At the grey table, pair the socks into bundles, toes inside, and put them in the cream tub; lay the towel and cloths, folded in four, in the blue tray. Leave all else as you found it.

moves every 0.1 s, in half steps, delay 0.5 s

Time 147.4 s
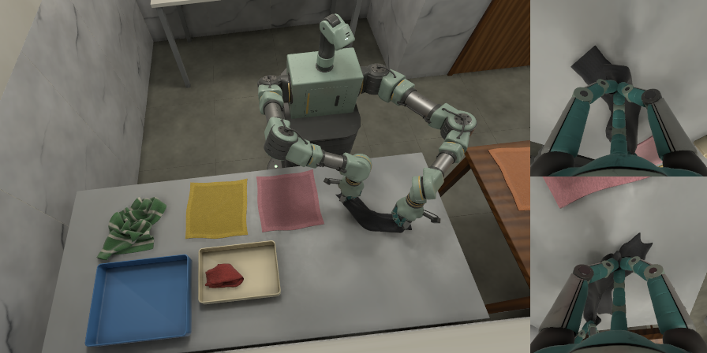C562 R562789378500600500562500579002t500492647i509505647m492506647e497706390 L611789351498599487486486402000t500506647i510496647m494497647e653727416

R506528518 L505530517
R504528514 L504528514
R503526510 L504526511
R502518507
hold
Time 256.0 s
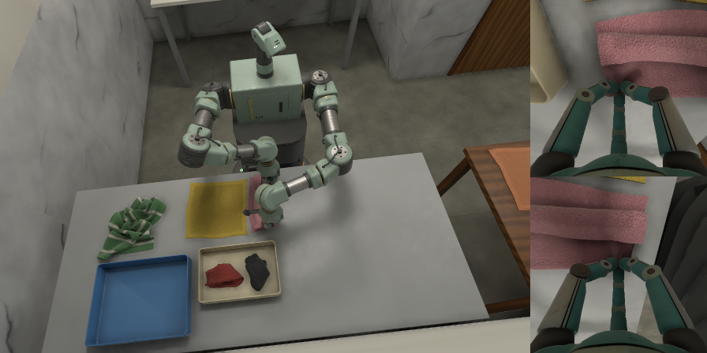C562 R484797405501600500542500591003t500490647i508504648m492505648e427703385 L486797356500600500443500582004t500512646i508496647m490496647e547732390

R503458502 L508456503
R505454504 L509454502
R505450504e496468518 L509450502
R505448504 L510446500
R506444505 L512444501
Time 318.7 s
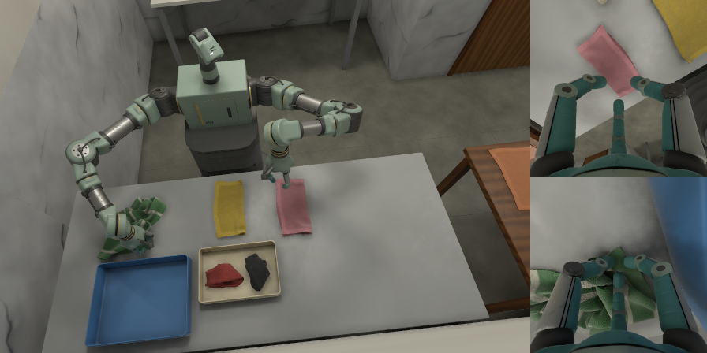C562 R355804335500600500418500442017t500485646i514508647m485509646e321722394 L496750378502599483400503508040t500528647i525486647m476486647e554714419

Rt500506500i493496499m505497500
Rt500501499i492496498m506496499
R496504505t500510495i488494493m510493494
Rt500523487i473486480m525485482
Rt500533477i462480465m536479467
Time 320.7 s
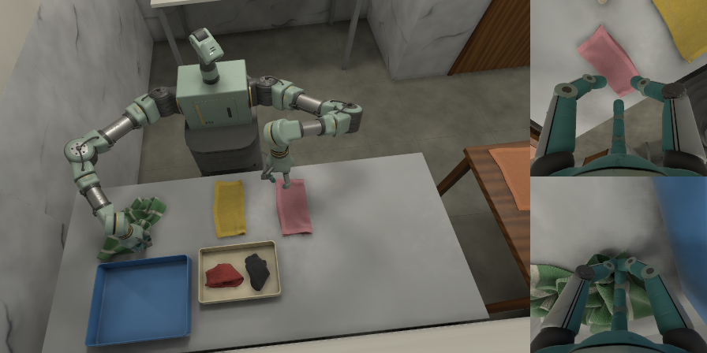C562 R353802336500600500418500442000t500493647i505501645m491508648e320721395 L496750378502599483400503508040t500528647i525486647m476486647e554714419

R502472501
R502472501
R502472501
R502472504
R502474504
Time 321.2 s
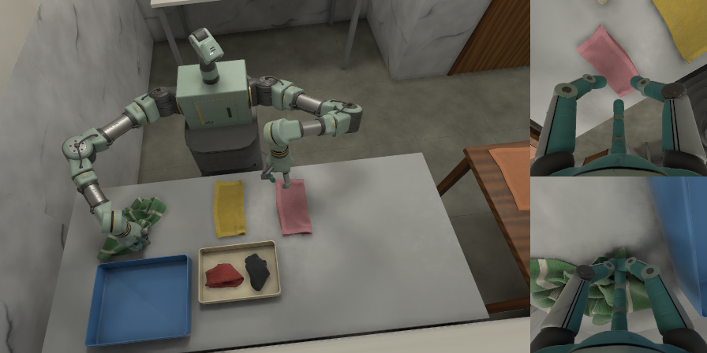C562 R353797336500600500418500442000t500493647i505501645m491508648e320719396 L496750378502599483400503508040t500528647i525486647m476486647e554714419

R502480504
hold
hold
hold
hold
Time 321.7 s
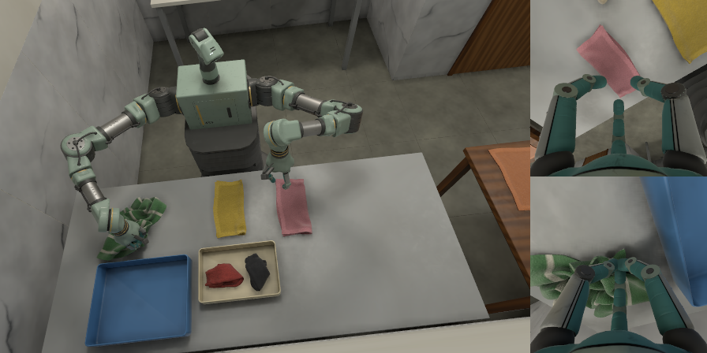C562 R354792336500600500418500442000t500493647i505501645m491508648e320716396 L496750378502599483400503508040t500528647i525486647m476486647e554714419

R499486502500502500500
R498476503500504500500
R496466505
R498462506500504500500
R497460508500506500500
R497458508500506500500
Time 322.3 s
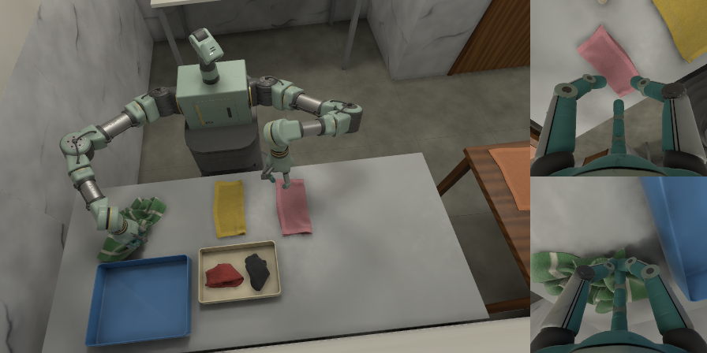C562 R354791336500600500418500442000t500493647i505501645m491508648e320715396 L496750378502599483400503508040t500528647i525486647m476486647e554714419

R495456509500506500500
R495454509500506500500
R497452510
R497452510500504500500
R497450510500504500500
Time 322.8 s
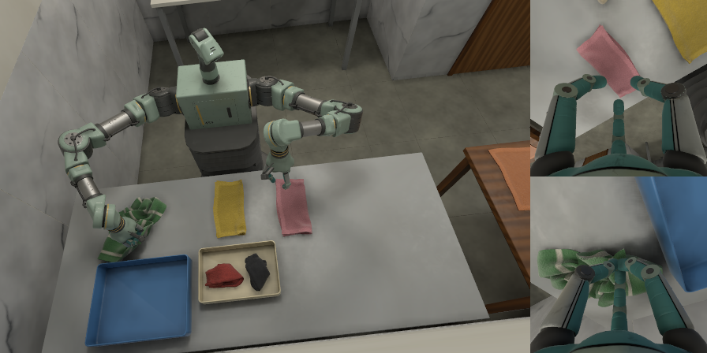C562 R353784337500600500417500445000t500493647i505501645m491508648e320712398 L496750378502599483400503508040t500528647i525486647m476486647e554714419

R497448510500508500500
R497446510500516500500
R496444512500526500500
R497442513500532500500
R496440515500536500500
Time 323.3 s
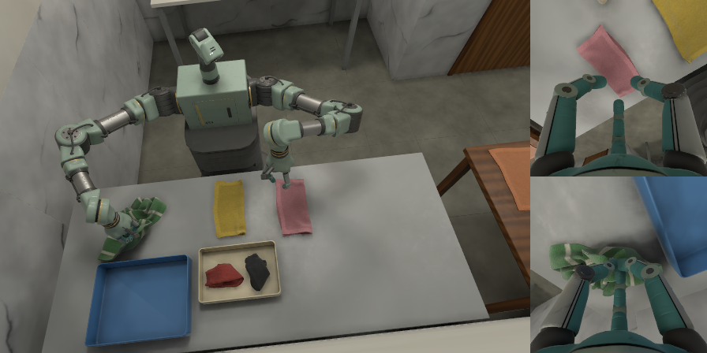C562 R352776338500600500415500448000t500493647i505501645m491508648e319708400 L496750378502599483400503508040t500528647i525486647m476486647e554714419

R496438518500536500500
R496436518500538500500
R495434519500538500500
R495434519500538500500
R497432520500538500500
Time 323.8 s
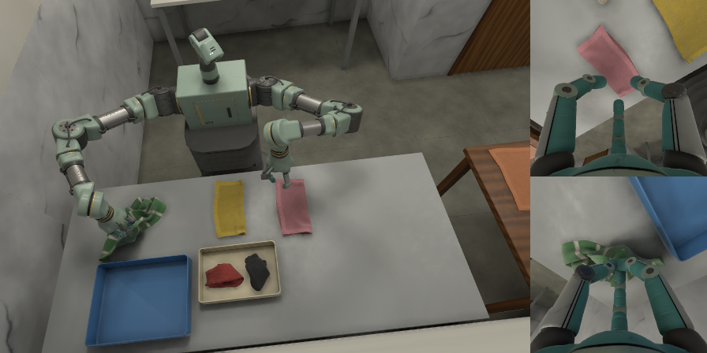C562 R352766340500600500408500460000t500493647i505501645m492508647e319703403 L496750378502599483400503508040t500528647i525486647m476486647e554714419

R497430520500538500500
R497426523500538500500
R496426525500538500500
R495424526502538501500
R495422526502538501500
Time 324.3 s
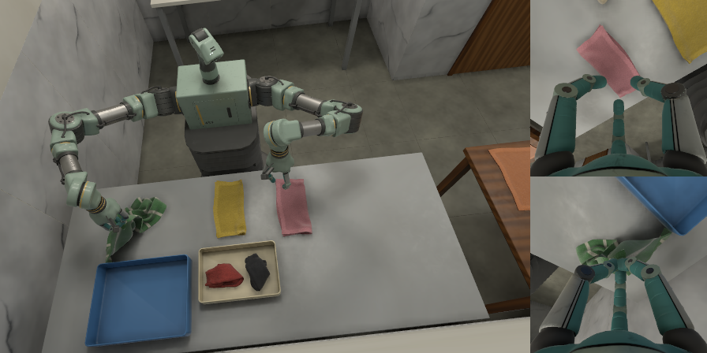C562 R351754343500600500401500485000t500493647i506500645m492508647e318697406 L496750378502599483400503508040t500528647i525486647m476486647e554714419

R495420526500538500500
R496418528500538500500
R495418529500538500500
R496416530500538500500
R495414532500538500500i465483466m535475464e518464516
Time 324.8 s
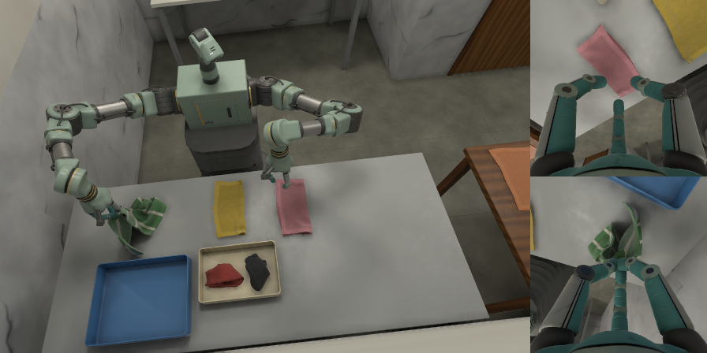C562 R350740347500600500401500510000t500493647i506500645m493509647e319690411 L496750378502599483400503508040t500528647i525486647m476486647e554714419

R495412532500536500500
R495410532500536500500
R496414530500536500500
R499434524500526500500
hold
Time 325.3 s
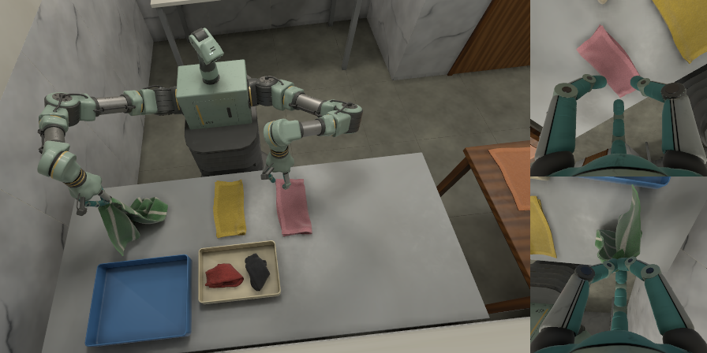C562 R349724352500600500407500536000t500493647i506500645m493509647e322683415 L496750378502599483400503508040t500528647i525486647m476486647e554714419

hold
R499494504502502501500
hold
hold
hold
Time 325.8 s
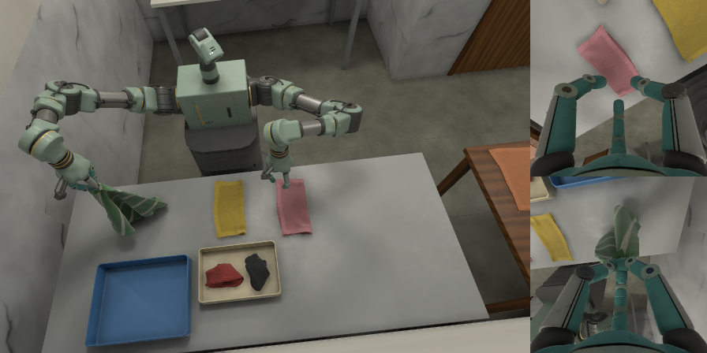C562 R348709357500600500417501556000t500493647i506500645m494509647e325675419 L496750379502599483400503508040t500528647i525486647m476486647e554714419

hold
hold
hold
hold
hold
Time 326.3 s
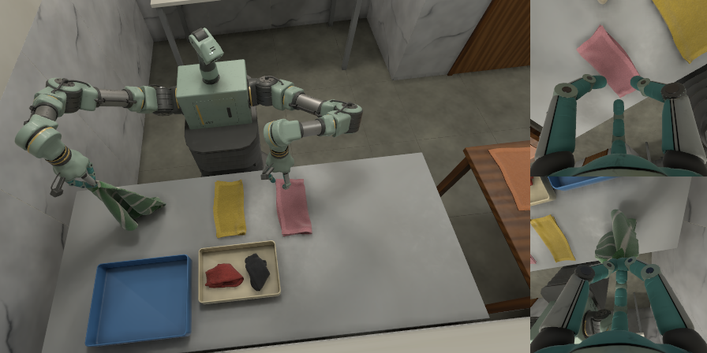C562 R348708357500600500418500557000t500493647i506500645m494509647e326675419 L496750378502599483400503508040t500528647i525486647m476486647e554714419

hold
hold
R500492503 L500494503
R500484503e502490494 L500484503e500490497
R500470503e502476494 L500472503e500476497
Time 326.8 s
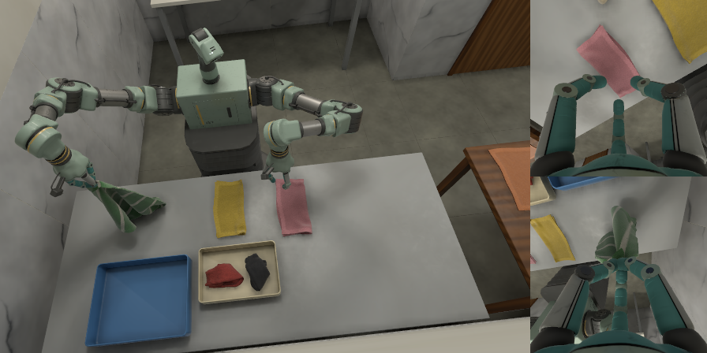C562 R348708357500600500418500557000t500493647i506500645m494509647e326675419 L496750378502599483400503508040t500528647i525486647m476486647e554714419

R500458503e502462494 L500458503497500500500e500462497
R500446503e504450495 L500446503e498452499
R500436503e509442495 L500436503e498442499
R500428503e511436496 L500430503500500500500e497436498
R500430503e509436495 L500430503e497436498
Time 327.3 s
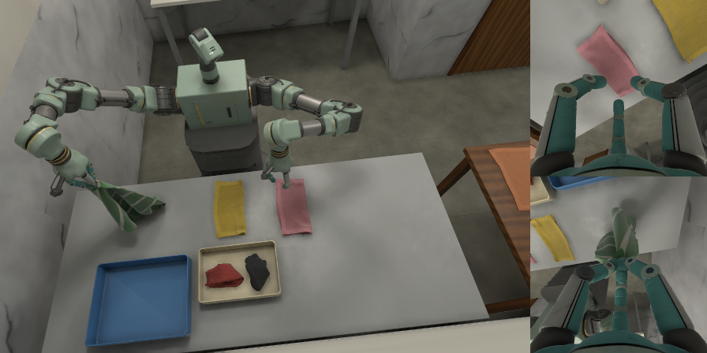C562 R348707357500600500418500557000t500493647i506500645m494509647e326673419 L496749379502599483400503508040t500528647i525486647m476486647e554712419

R500434503e507438495 L500434503e497438498
R500436503e504440495 L499438502e497440498
R500434503e507440495 L499436502e497438498
R502436504e505442494 L500438503e498442499
R502438504e505442494 L500438503e498442499
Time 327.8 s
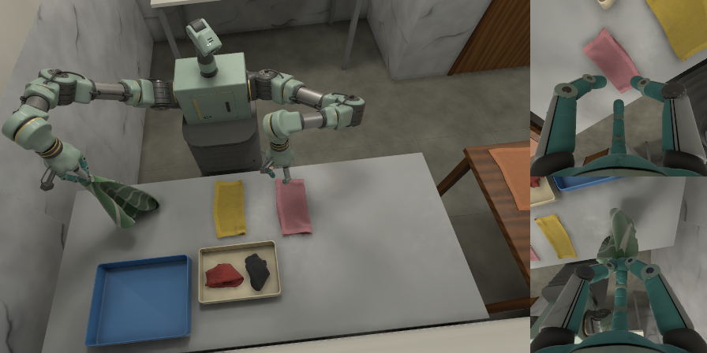C562 R348696357500600500418500557000t500493647i506500645m494509647e327662419 L496738379502598483400503508040t500528647i525486647m476486647e554701419

R502440504e502444494 L500440503e500444497
R500440503e502442494 L502440501e500442497
R500436503e505438494 L502436501e498440499
R500436503e505438494 L500436503e498440499
R500436503e504440495 L500436503e498440499
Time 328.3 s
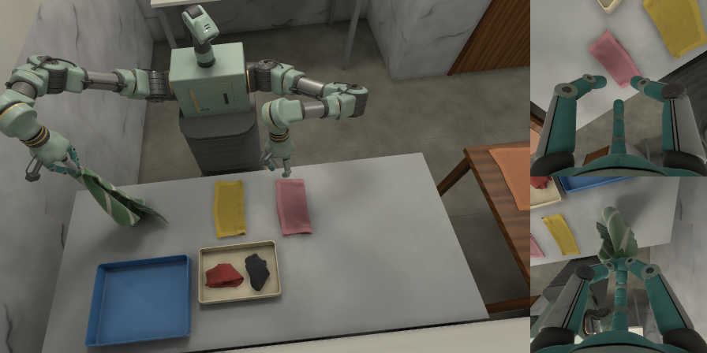C562 R348684357500600500418500557000t500493647i506500645m494509647e327650419 L496726378502598483400503508040t500528647i525486647m476486647e554689419

R500436503e505440494 L500436503e498440496
R500436503e504440495 L500438503e498440496
R500436503e504440495 L500438503e498440496
R500438503e502440494 L500438503e498440496
R500440503e502442494 L500440503e500442497
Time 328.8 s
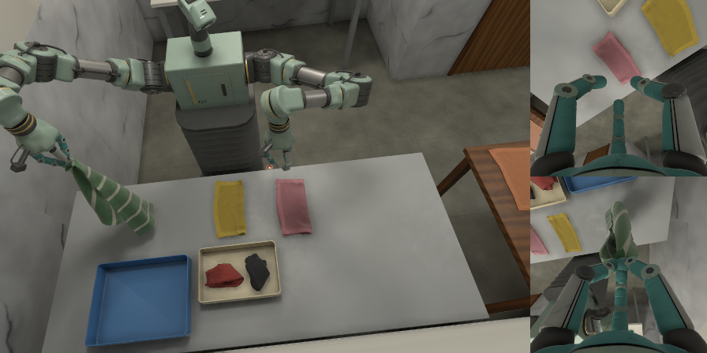C562 R348672357500600500418500557000t500493647i506500645m494509647e327638420 L496714378502598483400503508040t500528647i525486647m476486647e554677419

R500446503e498446493 L500446503e500446497
R502456504e495454493 L500456503e500456497
R502468504e497468495 L500470503e500468497
L500482503
hold
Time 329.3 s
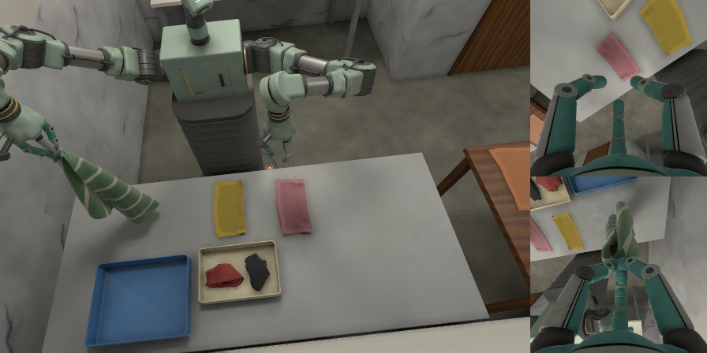C562 R348660357500600500418500557000t500493647i506500645m494509647e327626420 L496702378502598483400503508040t500528647i525486647m476486647e554665419

hold
hold
hold
hold
R499496504
